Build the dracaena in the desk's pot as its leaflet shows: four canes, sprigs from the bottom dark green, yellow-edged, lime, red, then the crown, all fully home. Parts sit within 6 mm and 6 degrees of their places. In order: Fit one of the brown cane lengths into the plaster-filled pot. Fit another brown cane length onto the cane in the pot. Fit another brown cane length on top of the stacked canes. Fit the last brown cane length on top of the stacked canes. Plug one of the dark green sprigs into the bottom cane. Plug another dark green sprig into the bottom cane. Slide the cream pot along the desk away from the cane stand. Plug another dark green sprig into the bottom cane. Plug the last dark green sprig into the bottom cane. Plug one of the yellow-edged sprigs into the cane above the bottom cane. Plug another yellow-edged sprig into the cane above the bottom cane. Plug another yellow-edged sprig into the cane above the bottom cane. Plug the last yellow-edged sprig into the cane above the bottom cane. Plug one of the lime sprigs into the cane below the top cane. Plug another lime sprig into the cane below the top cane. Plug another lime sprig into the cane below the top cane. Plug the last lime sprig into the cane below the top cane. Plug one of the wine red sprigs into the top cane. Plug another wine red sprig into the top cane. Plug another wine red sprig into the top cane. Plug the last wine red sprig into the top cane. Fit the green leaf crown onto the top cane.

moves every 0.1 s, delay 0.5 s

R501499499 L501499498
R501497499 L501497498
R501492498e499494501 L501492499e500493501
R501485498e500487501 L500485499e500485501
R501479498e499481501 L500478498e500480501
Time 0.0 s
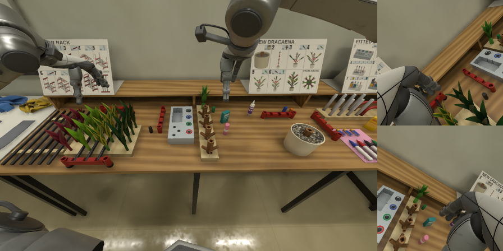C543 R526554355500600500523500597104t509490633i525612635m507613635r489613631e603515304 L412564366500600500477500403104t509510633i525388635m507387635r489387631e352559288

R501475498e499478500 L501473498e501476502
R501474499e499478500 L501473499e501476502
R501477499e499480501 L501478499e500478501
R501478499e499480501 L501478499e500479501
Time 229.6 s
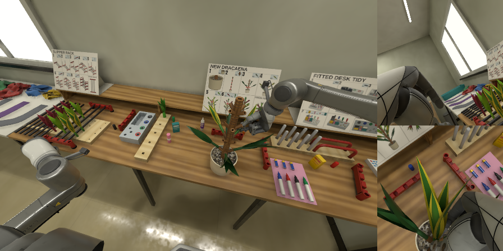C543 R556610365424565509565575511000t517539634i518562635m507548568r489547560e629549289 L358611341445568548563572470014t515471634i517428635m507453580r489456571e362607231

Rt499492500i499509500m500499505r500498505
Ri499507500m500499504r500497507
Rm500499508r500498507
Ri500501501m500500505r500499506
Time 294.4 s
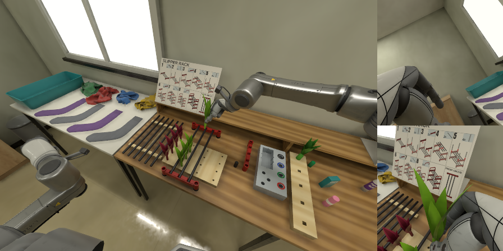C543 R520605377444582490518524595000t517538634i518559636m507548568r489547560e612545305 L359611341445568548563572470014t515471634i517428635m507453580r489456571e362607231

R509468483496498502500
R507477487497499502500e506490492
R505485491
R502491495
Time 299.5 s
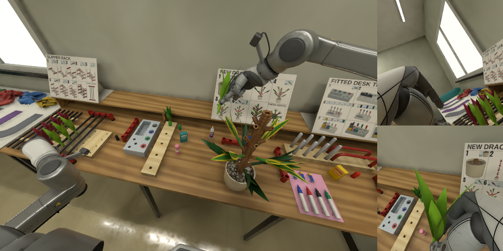C543 R527569359435572476510540591000t517538634i518559636m507548568r489547560e625532292 L358612341445568548563572470014t515471634i517428635m507453580r489456571e362607231

R516506501496496502500
R523509502494495503500
R531513502492493504500
R536516502491491505500
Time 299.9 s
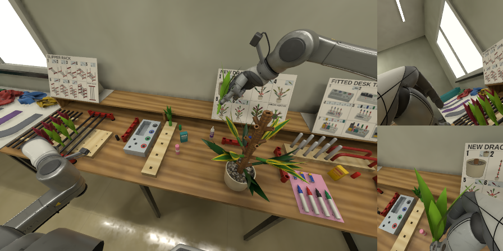C543 R527569359435572476510540591000t517538634i518559636m507548568r489547560e625532292 L358612341445568548563572470014t515471634i517428635m507453580r489456571e362607231

R541520502490490506500
R545523502489490506500
R543522501489490506500
R536519500490491505500
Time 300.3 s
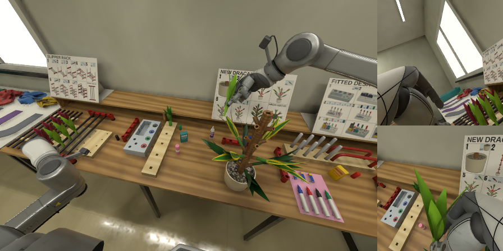C543 R535572359434568466503546589000t517538634i518559636m507548568r489547560e627537290 L358612341445568548563572470014t515471634i517428635m507453580r489456571e362607231

R526515498491492504500
R518511497492493504500
R509506497494495503500
R503503498496497501500
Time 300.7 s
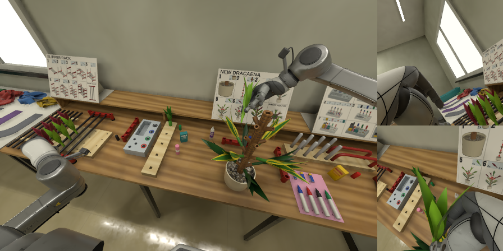C543 R553580360435555448486559579000t517538634i518559636m507548568r489547560e629548289 L358612341445568548563572470014t515471634i517428635m507453580r489456571e362607231

R501501498
hold
hold
hold
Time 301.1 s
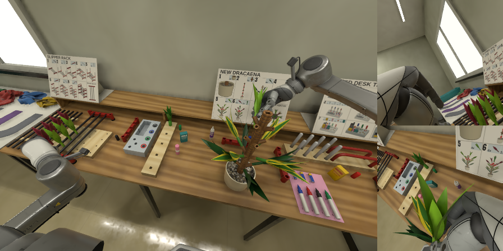C543 R564586359438543434473567569000t517538634i518559636m507548568r489547560e627555291 L358612341445568548563572470014t515471634i517428635m507453580r489456571e362607231

R499501498500499500500
R498502496499499500500
R498503495
R498503494499500500500
R498503494
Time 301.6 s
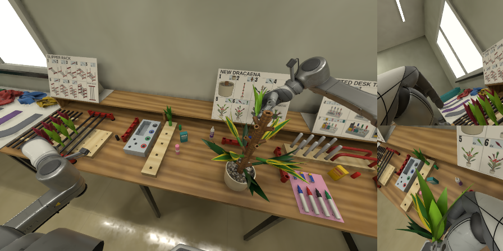C543 R564586358439541432472569567000t517538634i518559636m507548568r489547560e626555292 L358612341445568548563572470014t515471634i517428635m507453580r489456571e362607231

R499504493
R499505493
R499505492e503501497
R500505492e504499495
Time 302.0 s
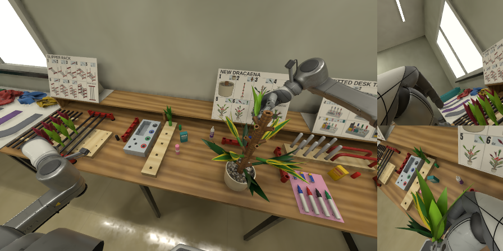C543 R563587358440541431471569566000t517538634i518559636m507548568r489547560e626556292 L358612341445568548563572470014t515471634i517428635m507453580r489456571e362607231

R500504492
hold
Rt503510497
hold
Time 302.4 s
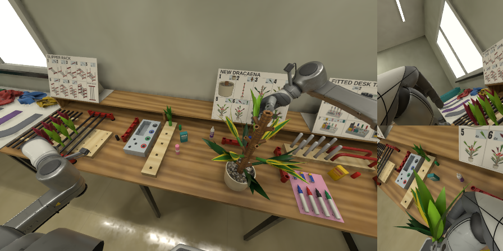C543 R562590355440540431471570565000t517538634i518559636m507548568r489547560e627557291 L358612341445568548563572470014t515471634i517428635m507453580r489456571e362607231

Rt503510497
Rt503510497
R500500498t503508498i501492497
Rt501503499i500497499
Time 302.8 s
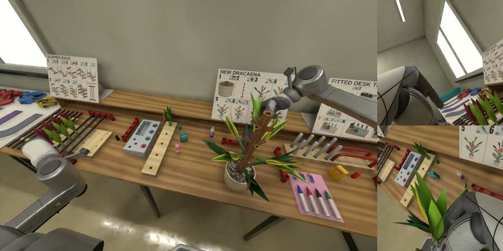C543 R562592353440540431471570566000t517538634i518559636m507548568r489547560e629557289 L358612341445568548563572470014t515471634i517428635m507453580r489456571e362607231

Rt500499500i500501500
hold
Rt500499500
Rt500499500i500501500
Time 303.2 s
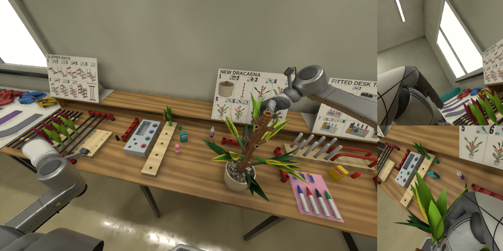C543 R562592353440540431471570565000t517538634i518559636m507548568r489547560e629557289 L358612341445568548563572470014t515471634i517428635m507453580r489456571e362607231

Rt500497500i500503500
Rt499493500i499509499m500499503r500498503
Rt499491500i499511499m500500505r500497507
Rt499494500m500497506r500497507
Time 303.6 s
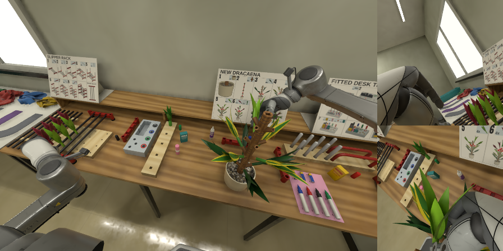C543 R562592353440540431471570565002t516537634i518561636m507548568r489547560e629557289 L358612341445568548563572470014t515471634i517428635m507453580r489456571e362607231

Rt500498500i499504500m500499507r500499506
Rt500501500m500501505r500500504
R501498499m500501504r500500503
R504497502
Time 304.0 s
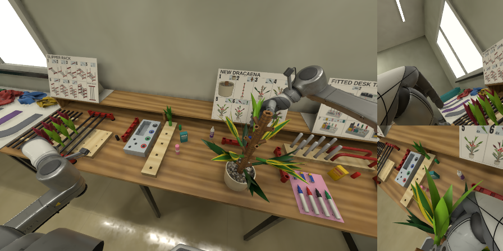C543 R562592353440540431471570565009t516532634i518566635m507548569r489546562e629557289 L358612341445568548563572470014t515471634i517428635m507453580r489456571e362607231

R508497505m500500502r500500501
R511496507m500500502
R512495508
R512495508501500499500
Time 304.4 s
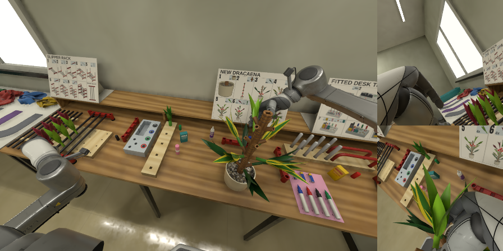C543 R562592353440540431471570565016t515528634i517573635m507547577r489544569e629557289 L358612341445568548563572470014t515471634i517428635m507453580r489456571e362607231

R512495508501500498500
R512494509502501496500
R512493510504501494500
R515489512506502491500
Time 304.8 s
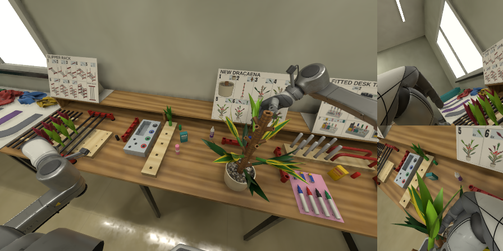C543 R566590356440540431471570566015t515529634i517573635m507547579r489544571e628557290 L358612341445568548563572470014t515471634i517428635m507453580r489456571e362607231

R518485513507504489500
R520480510508506488500
R520477503508507489500
R516472493509509492500
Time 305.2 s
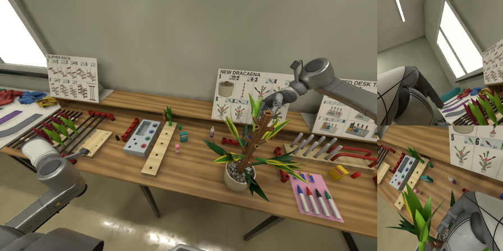C543 R571589360441544432475570567015t515529634i517573635m507547580r489544571e626555292 L358612341445568548563572470014t515471634i517428635m507453580r489456571e362607231

R509468486509510494500
R495465481509510497500
R480465480509509500500
R466469486509507501500
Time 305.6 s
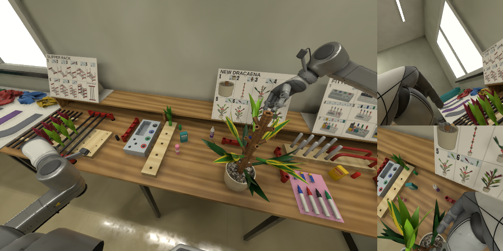C543 R579582365445559441490565575015t515529634i517573635m507547580r489544571e626546292 L358612341445568548563572470014t515471634i517428635m507453580r489456571e362607231

R458473494508505501500e498483498
R455477499508503500500
R458480501508503499500
R465484499508503499500
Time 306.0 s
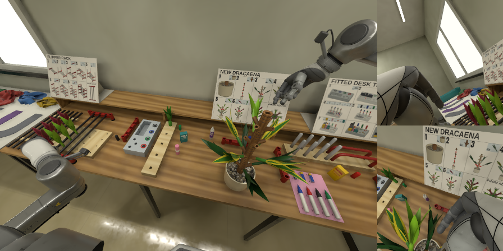C543 R579569361442570458506555583015t515529634i517573635m507547580r489544571e634537281 L358612341445568548563572470014t515471634i517428635m507453580r489456571e362607231

R473487496506502499500
R482491494504502500500
R489494496503501500500
R495497497
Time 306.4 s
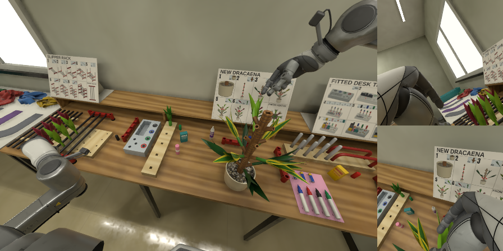C543 R562559359440575472512544589015t515529634i517573635m507547580r489544571e635529278 L358612341445568548563572470014t515471634i517428635m507453580r489456571e362607231

hold
hold
R501499499
hold
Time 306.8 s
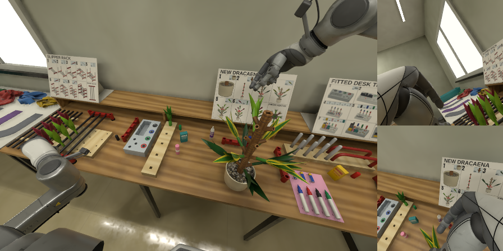C543 R551554359440578480516536592015t515529634i517573635m507547580r489544571e633525280 L358612341445568548563572470014t515471634i517428635m507453580r489456571e362607231

hold
B500501500
B500506501
B500512502
B500518503
B500524504
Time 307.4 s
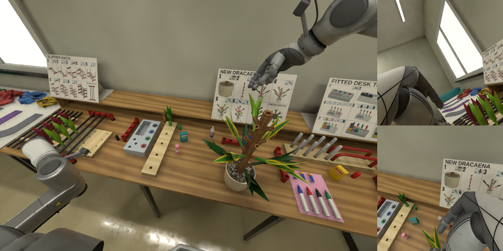C543 R550554359441578480516536592015t515529634i517573635m507547580r489544571e632525280 L358612341445568548563572470014t515471634i517428635m507453580r489456571e362607231

B500531506
B499537507
B499541507
B499546508
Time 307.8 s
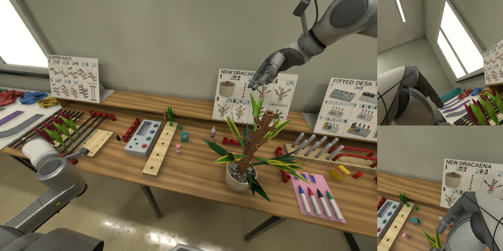C543 R550554359440578480516536592015t515529634i517573635m507547580r489544571e631525281 L358611341445568548563572470014t515471634i517428635m507453580r489456571e361607231

B500551509
B499556510
B499559511
B499563512
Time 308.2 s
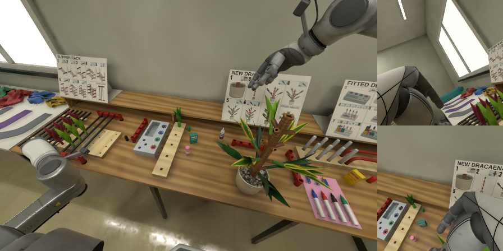C543 R550554359440578480516536592015t515529634i517573635m507547580r489544571e631525280 L358611341445568548563572470014t515471634i517428635m507453580r489456571e361607231

B499565512
B499568512
B499570512
B499571513
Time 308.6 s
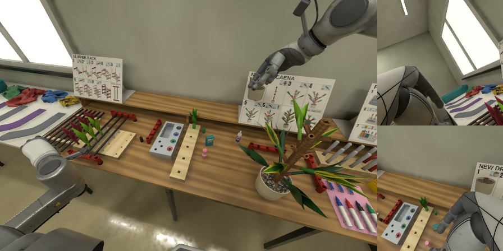C543 R550554359440578480516536592015t515529634i517573635m507547580r489544571e632525280 L358611341445568548563572470014t515471634i517428635m507453580r489456571e361607231

B499571513
B499572513
B499572513
B499571513
